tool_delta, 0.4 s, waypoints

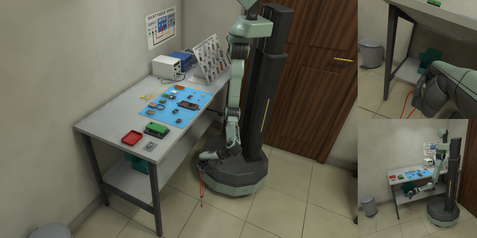R 123 1107 987, -26 94 -20, -82 -11 57, 0, tips 23 47 129, 26 62 131, 8 54 76, -13 52 67. Base. Camera 1668, -1 59 81, 100 1 0

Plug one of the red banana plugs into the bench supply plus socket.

R501500496t502515490i503486490m500500501r500500500 B500500500
